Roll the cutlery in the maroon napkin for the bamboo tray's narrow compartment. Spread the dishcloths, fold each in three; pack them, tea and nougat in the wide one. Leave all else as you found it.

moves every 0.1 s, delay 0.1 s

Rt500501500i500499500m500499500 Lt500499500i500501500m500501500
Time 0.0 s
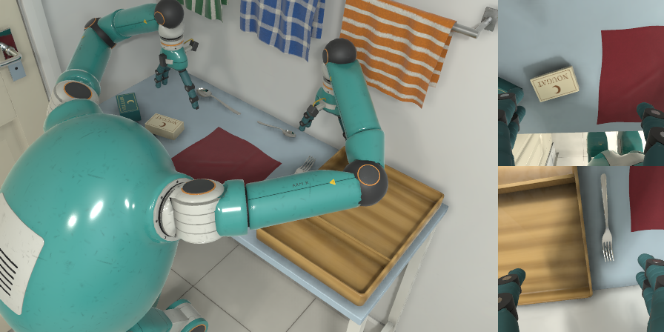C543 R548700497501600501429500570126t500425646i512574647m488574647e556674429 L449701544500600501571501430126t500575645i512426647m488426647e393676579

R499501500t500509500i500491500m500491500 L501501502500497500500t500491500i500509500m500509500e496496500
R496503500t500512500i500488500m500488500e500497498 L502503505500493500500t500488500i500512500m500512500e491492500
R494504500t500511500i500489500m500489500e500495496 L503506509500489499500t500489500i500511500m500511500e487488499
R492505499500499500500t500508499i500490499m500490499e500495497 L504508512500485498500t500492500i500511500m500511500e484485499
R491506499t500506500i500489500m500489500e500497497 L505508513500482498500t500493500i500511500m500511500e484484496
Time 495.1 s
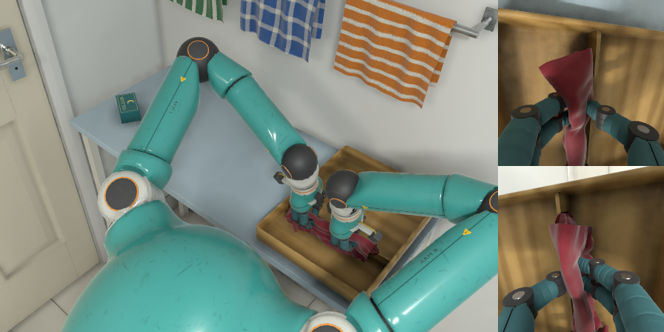C543 R556724434521594525438533428000t500486645i512499646m488501645e595637374 L536724451521595524562468572005t500513645i512492646m488490646e473638482

R499505498501500499500 L499505499501500499500
R499505498 L498505498
R498505498 L498504498
R498504497 L498504498
R498504497 L497504497
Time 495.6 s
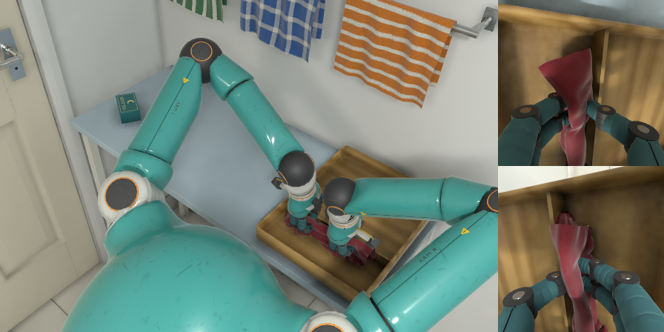C543 R555727432522594526439534429000t500486645i512499646m488501645e595639375 L536727450522594525561466571005t500513645i512492646m488490646e474638481

R497504497 L497504497
R497504497 L497504497
R497503497 L497504497
R497503497 L497503497
R497503497 L497503496
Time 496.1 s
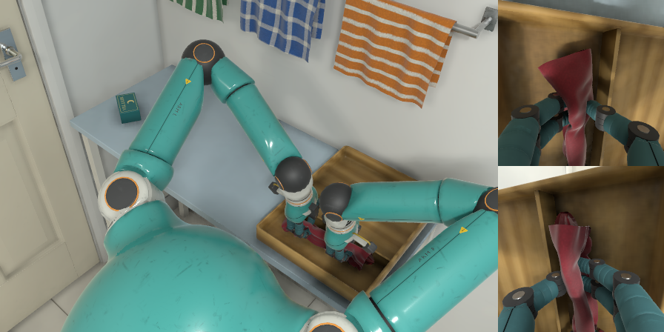C543 R554729431522594526439534429000t500486645i512499646m488501645e595640376 L534729449522594525561466571005t500513645i512492646m488490646e475639481

R497503496 L497503496
R497503496 L498503497
R497503496 L498503497
R497504497 L497503497
R498503498 L497503497
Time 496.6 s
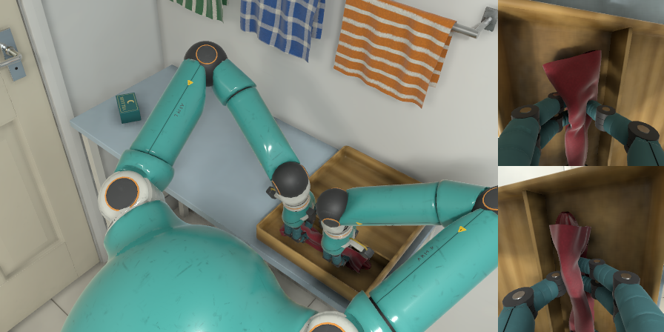C543 R552731429522594526439534429000t500486645i512499646m488500645e595640377 L533731447522594525561466571005t500513645i512492646m488490646e476640481

Re497497501
hold
hold
hold
R500500499
R500501499499500501500 L500501499499500501500
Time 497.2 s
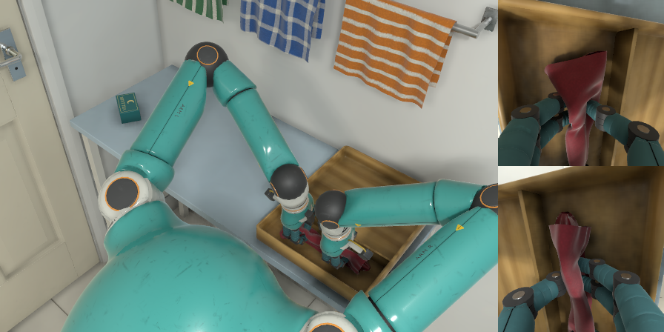C543 R552731428522594526439534429000t500486645i512500646m488500645e594640378 L532731446522594525561466571005t500513645i512492646m488490646e477640481

R499502499498500501500
R499502499498500501500 L499501499499499502500
R499502499 L499501499498499502500
R500502499499500501500 L500501499498500501500
R500502499499500501500
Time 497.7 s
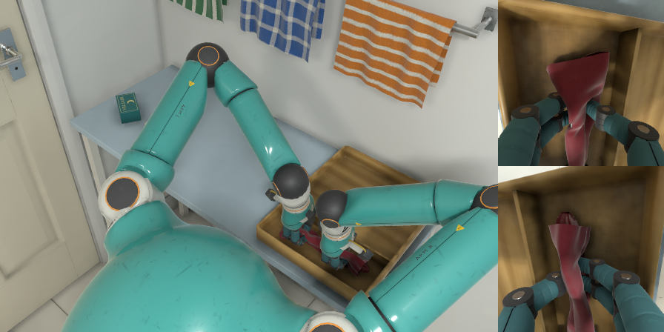C543 R551732428521595524438531428000t500486645i512500646m488500645e594640378 L532732446520595524562469572005t500513645i512492646m488490646e477641481

R500501499499500501500 L500500500
hold
hold
hold
hold
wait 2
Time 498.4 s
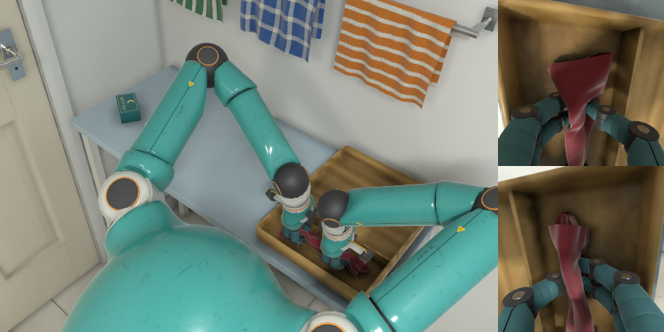C543 R551733427519596522438529427000t500486645i512500646m488500645e595641378 L532732446519595523562470573005t500513645i512492646m488490646e477641481

R500500500499500501500 L500500500499500501500
Rt500504497i500501499m500501499 L500500500498500502500t500496498i500501499m500504498
R500499501498500502500t500496499i500514501m500514501 L500500500497500502500t500505500i500491501m500494500
R500499501497500503500t500489500i500523501m500523501 L499500499497500503500t500512501i500484501m500486500
R500499501497500503500t500487501i500524501m500522501 L499500500497500503500t500513501i500484501m500485500
R500499501497500502500i500515500m500514501 L500500500497500502500
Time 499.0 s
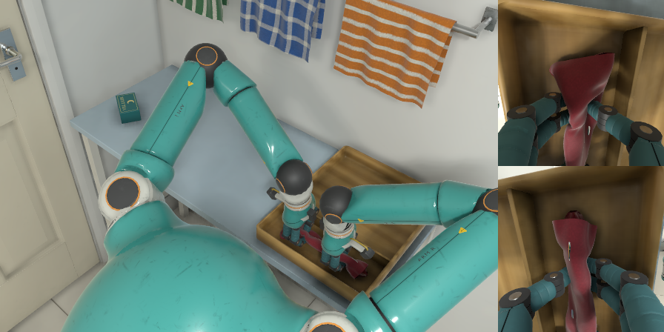C543 R551733428516597519437525426011t500483644i512510646m488511646e596641377 L531732445516597519563475573016t500518645i512485646m488485646e476641482

R500499500i500507500 L500500500498499501500m500495500
R500500500499500501500 L500500500499500501500t500501500
L500500500499500501500
Le501498498
hold
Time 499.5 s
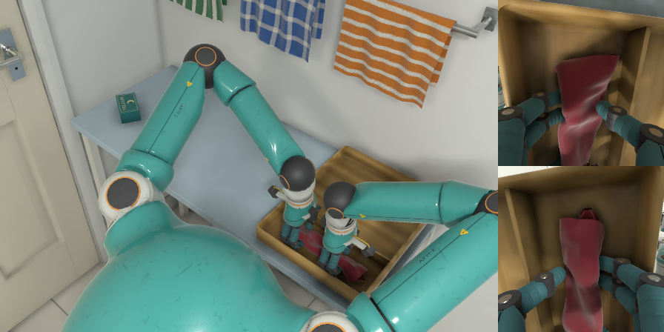C543 R551732428514598516436521426034t500473645i512525646m488525647e596642377 L531732445513598516563479574035t500527646i512475647m488475646e476642483

hold
hold
hold
hold
R500497499496500503500t500497500i500504500m500504500 L499497498496500503500t500503500i500497500m500497500
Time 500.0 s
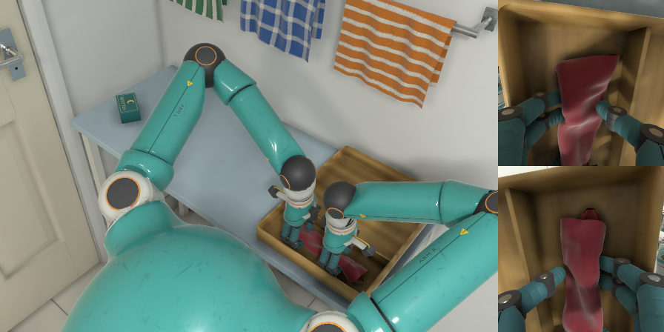C543 R551732428514598516436521426034t500473645i512525646m488525647e596642377 L531732445513598516563480575035t500527646i512474647m488475646e476642482

R500494498492500507500t500496500 L498494497493501506500t500504500i500496500m500496500
R499492497492500507500m500504500 L498492497492501506500t500503500
R497491496493500506500 L498491497493500506500
R497489497494500506500 L498489498494500505500
R498487498495500505500 L498488498495500504500
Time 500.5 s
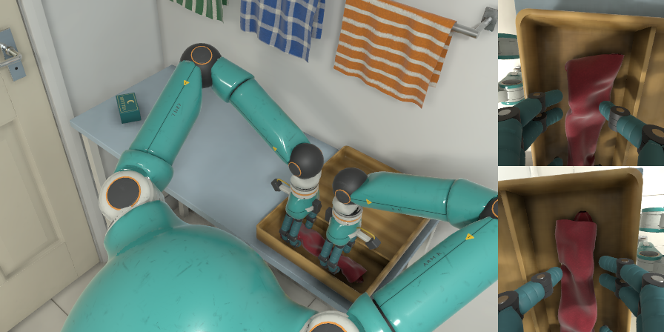C543 R550729426503600504435505424042t500470645i512529647m488529647e597642375 L530728443503600504565495576042t500530646i512471647m488471646e474642484

R499484500497500503500e498492496 L499484499497500503500
R500480501 L501480500
R502476502 L502476503
R504474504 L504474504
R506475506 L505474506
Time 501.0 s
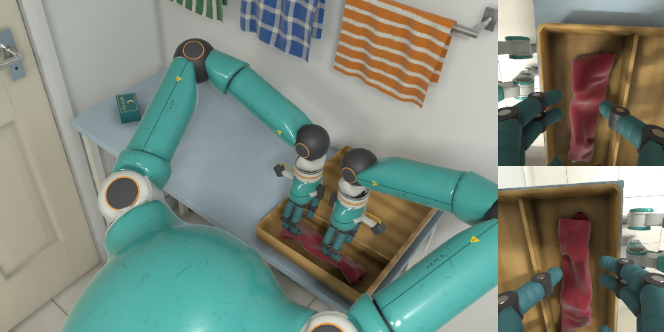C543 R550718426500600500435500424043t500470645i512529647m488529647e597639371 L530718444500600500565500576042t500530646i512471647m488471646e471640484

R505478506 L505478506e495490496
R503487505 L503488504
L501496501
R500500500
hold
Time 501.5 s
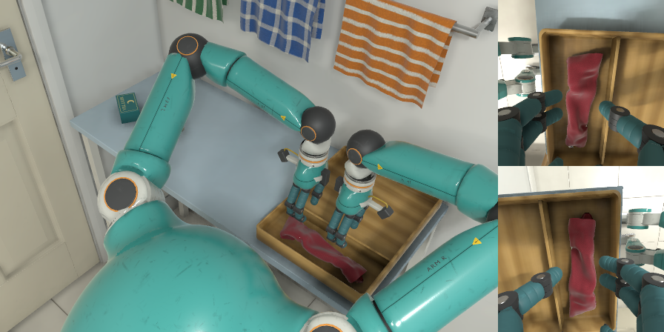C543 R552710429500600500435500424043t500469645i512529647m488529647e596636369 L532710446500600500565500576042t500530646i512471647m488471646e469636482

R501500500t500496500i500505500m500504500 L501501501t500504500i500497500m500496500
R506502505503499498500t500488500i500512500m500512500 L503503507502501497500t500512500i500488500m500488500
R511505511506497496500 L506504515504502494500
R516506516509496495500 L509505522506503492500
R519506520511496494500 L511506527508504490500
R521506522512496493500e502501496 L513505528509505489500
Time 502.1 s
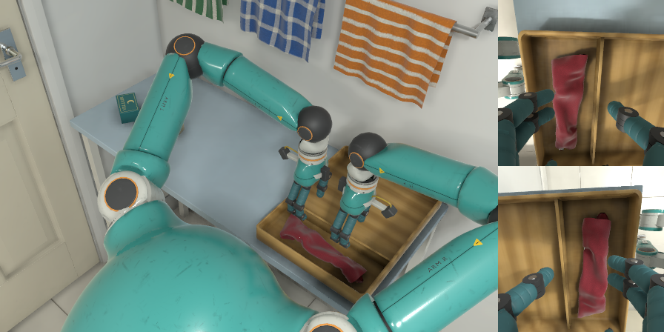C543 R557712433504600508438509422064t500459645i512540647m488540647e597637369 L535712452508600505567491574064t500541646i512460647m488460647e467637484

R520504522513495493500 L513504528509505489500
R520502521513495492500 L512502528510505489500e489502504
R519502521512495492500 L512500527509505489500e488501504
R518500521512496493500 L512499525509504489500
R518498521513496493500 L512499525509504489500
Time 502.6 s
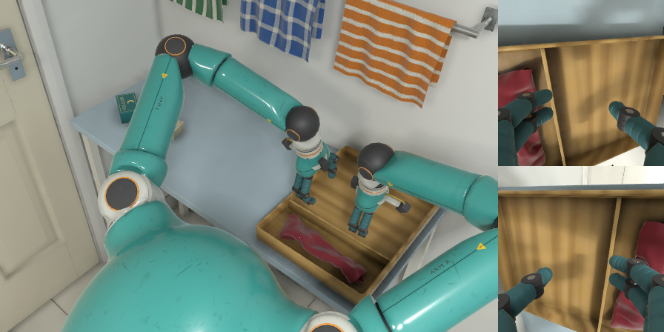C543 R568714446516594532448535422066t500458645i512541647m488541647e599639367 L542713468529594520569465563066t500542646i512459647m488459646e460639487

R517497520513495493500 L512497524509505489500
R516496520513495493500 L512495524509505488500
R515495519513495493500 L511494523509505488500
R515494518512495493500 L510494522509505489500
R514492518512496493500e503504496 L510492521509504489500e489505503
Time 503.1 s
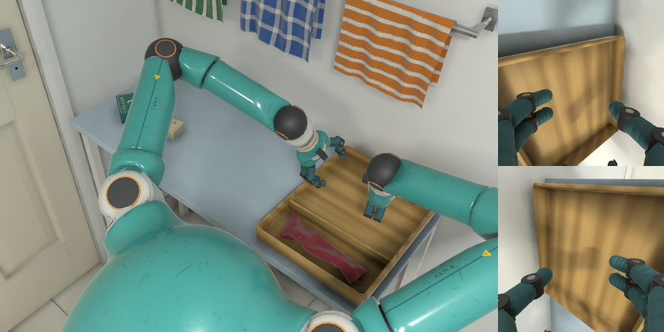C543 R577711458523581555461559429066t500458645i512541647m488541647e602642364 L549711481550580532564441549066t500542646i512459647m488459646e454643490

R513491518513496493500e502503497 L510491520509504489500
R512490517513495493500e505507495 L509489519509505488500
R511489515513495493500 L508489518509505488500
R511489514513496492500 L507489517509505489500
R509488514512495492500 L507488516509505489500
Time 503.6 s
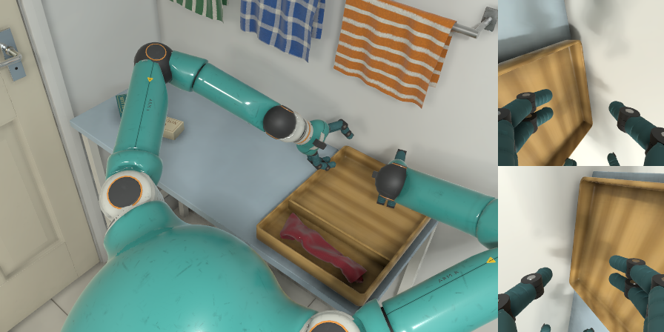C543 R584706468527562574476578443066t500458645i512541647m488541647e604646362 L555705493569562539553421532066t500542646i512459647m488459646e447647492

R508486513512495493500 L505487515509505489500
R508486511513495493500 L504486514509504489500
R507486510513495493500 L504485512509504489500
R506486509512496493500 L503485511508505489500
R504488507510496495500e505515496 L501489508507504491500
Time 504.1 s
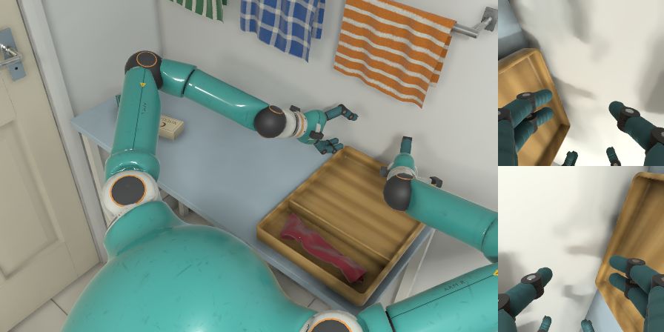C543 R589698475526539588493592461066t500458645i512541647m488541647e607653360 L559697501583539541537408513066t500542646i512459647m488459646e441654494

R502491505508497496500e507524495 L500491506505503493500e489523505
R499493505506497496500e510541494 L502492503504503494500e489534507
R500493504506497496500e510556493 L501493505505503494500e490540506
R501492504507497496500e506565495 L500491505505503494500e490544504
R502492503507497496500e501569496 L499491505505502494500e491547502
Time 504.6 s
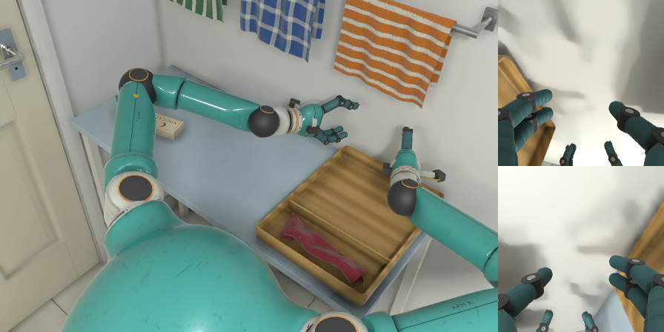C543 R589692478523524594503597475066t500458645i512541647m488541647e612671357 L559691504590523538525403501066t500542646i512459647m488459646e435668497

R501491502507497496500e494570500 L499491505505502493500e493545499
R501490502508497495500e486574503 L498490504505503492500e495547497
R501488502510496494500e476578506 L497486505507504490500e495553493
R502486501512496494500e471570507 L495484506508504489500e496554490
R501485500513496493500e474551505 L493483506509504488500e497547488
